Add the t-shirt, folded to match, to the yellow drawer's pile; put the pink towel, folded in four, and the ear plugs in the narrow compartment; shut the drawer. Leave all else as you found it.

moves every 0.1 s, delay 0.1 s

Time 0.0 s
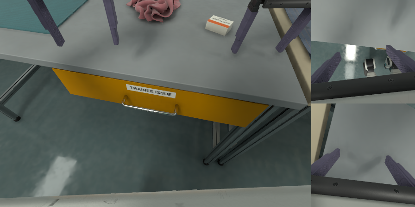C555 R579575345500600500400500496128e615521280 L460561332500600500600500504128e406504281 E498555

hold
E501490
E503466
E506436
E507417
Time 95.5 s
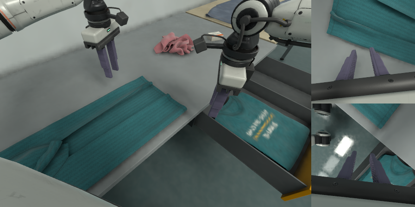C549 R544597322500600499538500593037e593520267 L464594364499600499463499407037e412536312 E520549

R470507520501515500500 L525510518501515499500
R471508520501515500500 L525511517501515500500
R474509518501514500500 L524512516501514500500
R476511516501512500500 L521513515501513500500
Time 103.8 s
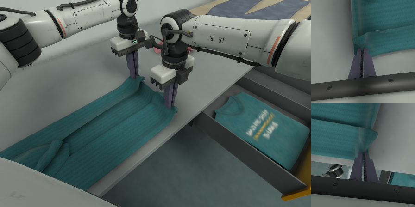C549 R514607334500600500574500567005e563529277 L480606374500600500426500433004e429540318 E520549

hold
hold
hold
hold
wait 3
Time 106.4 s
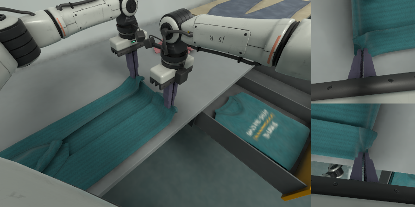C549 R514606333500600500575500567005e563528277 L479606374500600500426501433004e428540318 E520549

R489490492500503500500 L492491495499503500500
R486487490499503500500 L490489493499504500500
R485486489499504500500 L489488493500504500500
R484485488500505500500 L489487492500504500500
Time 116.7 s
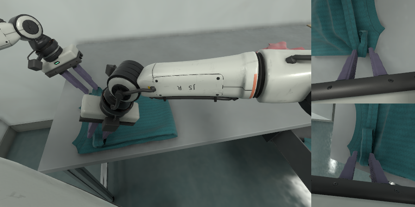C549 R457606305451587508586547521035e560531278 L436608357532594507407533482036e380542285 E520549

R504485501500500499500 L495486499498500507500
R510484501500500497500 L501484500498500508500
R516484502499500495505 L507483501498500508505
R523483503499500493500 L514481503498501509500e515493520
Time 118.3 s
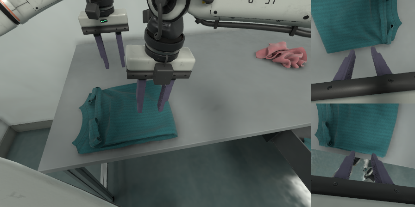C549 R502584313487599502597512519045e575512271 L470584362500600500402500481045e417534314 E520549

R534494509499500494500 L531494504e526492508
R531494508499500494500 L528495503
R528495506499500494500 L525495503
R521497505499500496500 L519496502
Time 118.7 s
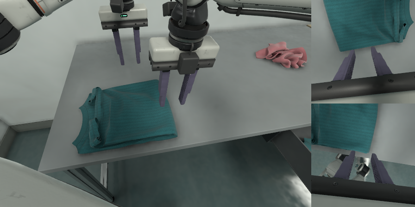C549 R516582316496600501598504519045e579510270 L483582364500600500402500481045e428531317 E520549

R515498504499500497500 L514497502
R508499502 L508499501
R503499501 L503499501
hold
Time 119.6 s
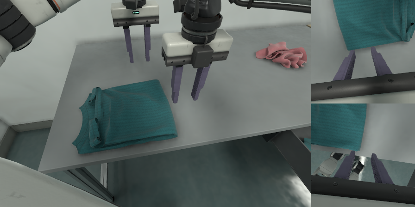C549 R522581317500600500598500519045e580510269 L488581364500600500402500481045e432531318 E520549

R498509500500500502500 L505509500500500502500
R497514500500500503500 L509514501499500504500
R495519500499500504500 L512518502499500505503
R493522500499500505500 L514522502499500505500
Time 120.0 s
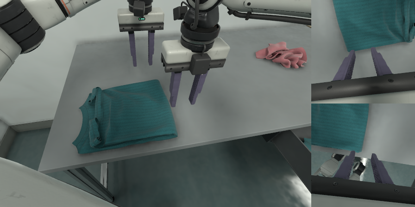C549 R521587317496600499598505519045e581514270 L492587365495600499402495481045e438533319 E520549

R493524499499500505500 L515524502499500505500
R493525499499500505500 L516525502499500505500
R493525500499500506503 L516525502500500505500
R493524500500500505500e505513501 L514525502500500505500
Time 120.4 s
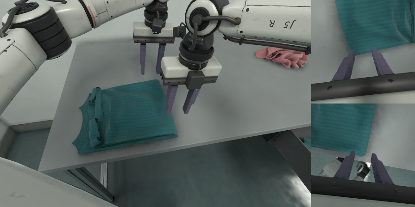C549 R517598317488599497597513519045e583521272 L499598366487599497403487481048e450537319 E520549

R494524499500500504500e502512502 L513524502500500504500
R495523499499500504500 L510523501500500503500
R496521500 L507521501500500502500
R498519501 L504519501500501502500
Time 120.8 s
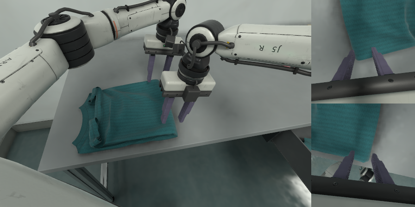C549 R515608317482598496597518519048e584527273 L503608366482598496404481481048e460541318 E520549

R499516500500500501500 L502516500
R500512500 L501512500
R500508500 L501509500
R500505500 L500505500
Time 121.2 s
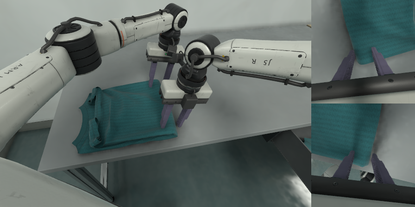C549 R515613317482598496596519519048e584530273 L504613366481598496404480482048e462544317 E520549

L500502500
R500501500
hold
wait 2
R500502500 L500502500
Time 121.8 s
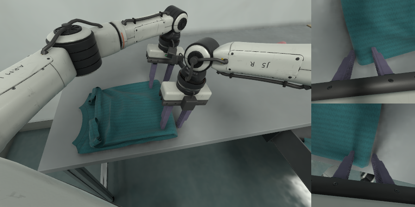C549 R515614317482598496596519519048e584530273 L504614366481598496404481482048e462545317 E520549

R500504500 L500504501
R500506500 L500507501
R500508500 L500508500
R500507500 L500507499
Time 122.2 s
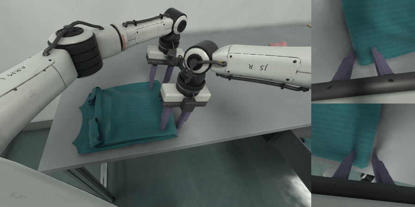C549 R515616317481598496596519519048e584532273 L504617366481598496404481482048e462546317 E520549

R500505500 L500505500
R500503500 L500503500
hold
hold
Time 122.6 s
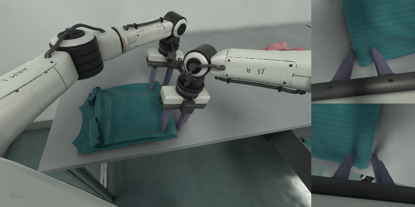C549 R515618317481598496596519519048e584532274 L504618366481598497404481482048e462547317 E520549

hold
R500501500500500500496 L500502500500500500495
R500502500500500500492 L500503500500500500490
R499502500 L499503500500500501490
R498502500500500501488 L497502500499500501493
R498502500500500502500 L497502500499500501500
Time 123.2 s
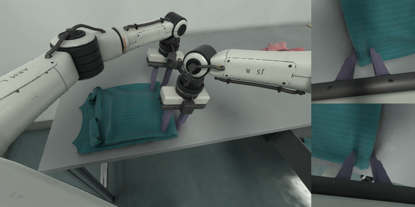C549 R514618317481598496596520519037e584533274 L503618366480598496404480482035e463547317 E520549

R498501500500500502494 L497502500500500502496
R497501500499500502500 L497501499500500502500
R498501499499500501496 L497501500499500502496
R498501499500500501500 L497501500
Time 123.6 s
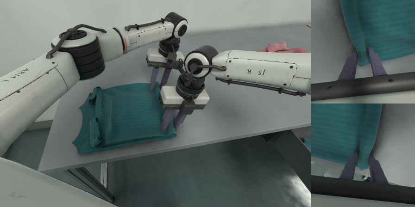C549 R513618317478597496596522518028e585534273 L502618366478597496404477482028e464547316 E520549

R498501499500500502495 L498501500500500502495
L497501500
R499502500499500501496 L497502500500500502495
R498501500499500502500 L496502500
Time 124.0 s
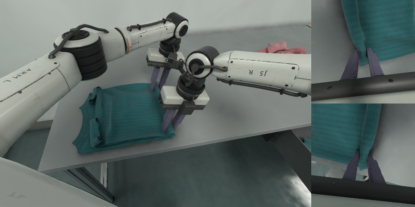C549 R513618317476597496595525518020e585534273 L501618366475597495405475482019e465547316 E520549

R497501499499500502494 L497502500499500502496
L497501501499500502500
R498501500500500501494 L497501501500500502493
R497501500500500502500 L496502501500500502500
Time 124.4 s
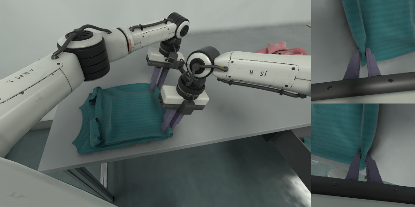C549 R512617317473596495594527518012e586535273 L500617366473596495406472482012e467546316 E520549

R498502499 L497502501
R499502499499500501500 L498502500500500501500
hold
L498502501
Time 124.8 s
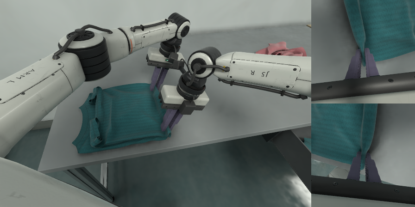C549 R511617316471596495594529518012e586536273 L500617365471596495406471482012e467546316 E520549

R500502500500500500494 L498502501500500500494
R500502500500500500494 L499502501500500500494
R500502500500500500494 L499502501500500500494
hold
R500503499500500499495
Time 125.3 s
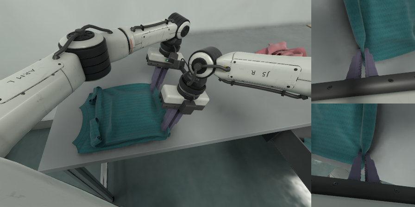C549 R511617317471595495594530518009e587536273 L500617365471596494406471482009e467546316 E520549

R500503499500500499495
R501503500500500499495
hold
hold
hold
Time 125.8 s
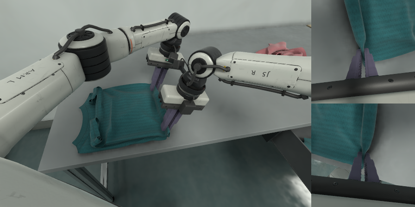C549 R511617317471596495594529518008e587535273 L500617365471596494406471482009e467546316 E520549

R502504499499500499500
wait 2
R501503500
R501502500 L499501501
R501500499 L498499501
R500498499 L498496501500500499500e492494502
R500494499500500498500 L498493501501500498500
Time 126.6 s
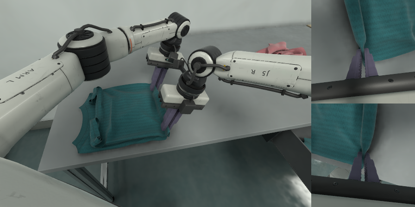C549 R511616316471596495594529518008e586535273 L500616365472596494406471483009e466545316 E520549

R499489499 L497489501501499498500
R498485500500500498500 L497486500500499497500
R497483499500500498500 L498484500500500497500
R496482499500500498500 L497482500501500497500
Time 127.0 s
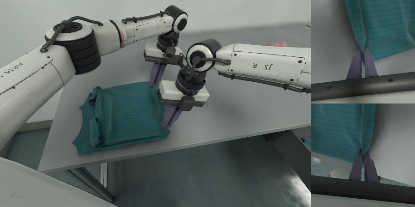C549 R510611316474596495595526518008e585531273 L499611365475597495405475482008e460542318 E520549

R496482499500500498500 L496481499501500497500
R495480499500500498500 L495479499501500496500
R494478499501500498500 L495478499501500496500
R493475498501500498500 L494475498502500495500
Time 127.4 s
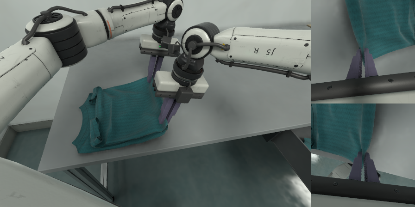C549 R508602316477597496595524518008e582525273 L497603365480598497404480482008e451538319 E520549

R492473497501500498500 L493474498503500495500
R491472497501500497500 L491473498503500495500e475486500
R491472497 L491472498502500495500
R491472498501500498500 L491472497502500495500
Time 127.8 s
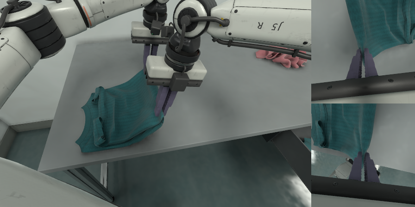C549 R504591314480598498596520519008e578518273 L493591364488599501403488481008e440533319 E520549

R491472498501500498500 L492472498503500495500
R491472497501500498500 L492471498503500495500
R491471497502500498500 L492471497502500495500
R492471497502500499500 L493471497502500496500
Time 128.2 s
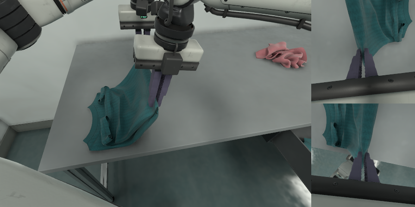C549 R500578313483599500597517519008e574511271 L490578363495600506402497481008e432529318 E520549

R492471496502500500500 L493470497502500497500e490485496
R493471496503501501500 L494470497502500498500e491479494
R494470497503501502500e499483492 L494470497502500499500e493479494
R494470497503500502500 L495470497503500499500e494481494
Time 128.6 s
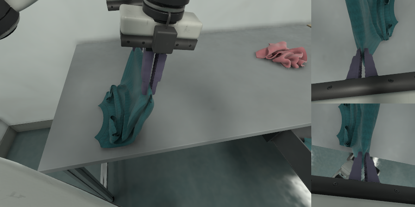C549 R497565312483598504597516519008e572504268 L487565362500600509402501481008e428521315 E520549

R494471497503500502500 L495472497e495479493
R495473496503500502500 L495474497502500499500e495481493
R496476497503500502500 L496476498502500499500e497484494
R497482498 L497482498e497487494
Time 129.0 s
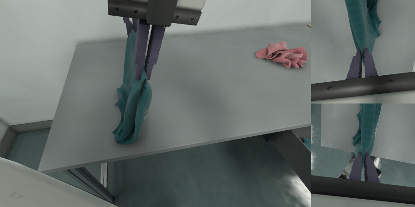C549 R495553310479597508596519520008e572498265 L485553360501599512402503481008e426513313 E520549

R498487499501500501500 L498488499501500499500e497489495
R498493499 L499493500
R499497499 L500496500
hold
